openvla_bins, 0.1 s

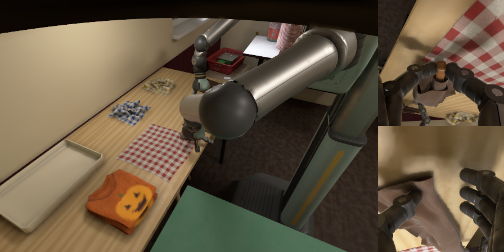R 72 -111 1135, 9 93 35, 93 5 -36, 44, tips 0 -32 145, 23 30 147, 0 30 147, -23 31 147. L 17 56 933, -1 38 92, -100 8 -4, 6, tips 0 13 144, 23 -84 143, 0 -11 145, -23 -87 141. Base. Camera 1446, 1 -77 -64

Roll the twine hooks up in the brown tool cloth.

128 128 128 128 128 128 97 128 128 128 128 128 128 128 128 128 128 128 128 128 129 128 128 128 128 0 128 128 128 128 128 128 128 128 128 128 128 128 128 128 128
